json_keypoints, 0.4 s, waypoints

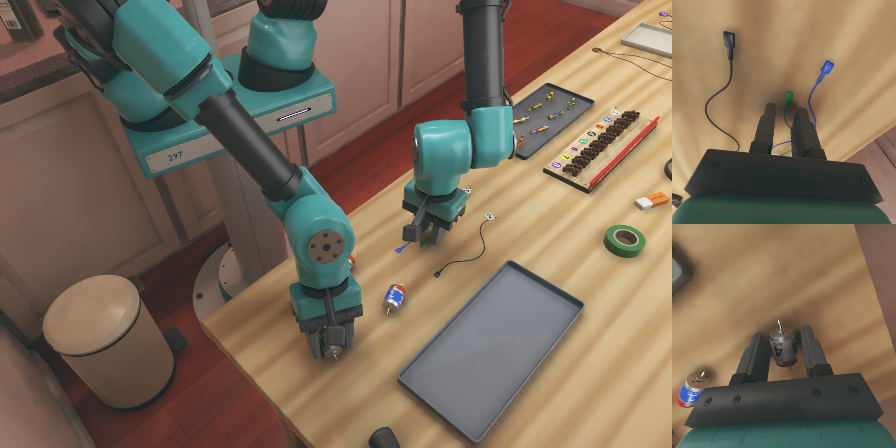R 717 -83 772, 27 -13 -95, -15 -98 10, 41. L 611 183 772, -2 2 -100, -93 -38 1, 22. Camera 1091 -230 1445, -63 29 -72, 48 88 -6
{"right": {"points": [684.0, -67.2, 886.4, 721.3, -53.6, 769.2, 712.1, -113.1, 775.0]}, "left": {"points": [612.7, 179.9, 892.3, 591.1, 174.7, 772.5, 630.4, 190.7, 772.2]}}

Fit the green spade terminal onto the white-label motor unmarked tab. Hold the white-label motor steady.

{"right": {"points": [683.7, -67.1, 886.0, 721.1, -53.5, 768.8, 711.9, -113.0, 774.6]}, "left": {"points": [612.6, 179.8, 888.5, 591.1, 174.8, 768.7, 630.6, 190.4, 768.5]}}
